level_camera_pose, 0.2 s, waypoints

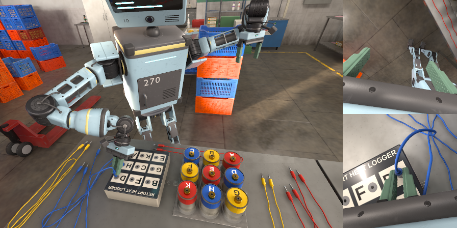R -264 607 443, -25 83 -50, -90 -1 44, 12. L 364 271 835, 0 100 -1, -89 -1 -45, 110. Base. Camera 710, -3 58 81, 100 4 0
R434652361475583450410499544012 L591568459500600499411499455110 B500500500

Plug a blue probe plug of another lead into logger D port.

R434655361475583451410499544000 L591568458500600499411500455110
